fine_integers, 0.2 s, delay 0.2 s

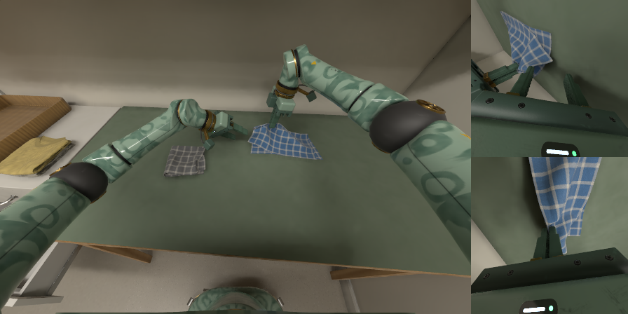R 670 -138 877, 0 14 -99, -100 -8 -1, 3. L 637 -11 855, 25 -75 -61, 34 66 -67, 56. Base. Head 0 50. Camera 195 0 1252, 64 0 -77, 0 -100 0
67016,-13804,87731,-22257,20581,1460,268,63691,-1059,85475,3090,25095,-11221,5640,0,0,0,3,8743

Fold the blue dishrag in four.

67628,-13831,86587,-22130,20546,884,24,62930,-671,85929,1466,26699,-10326,3840,0,-3,-2,6,8741
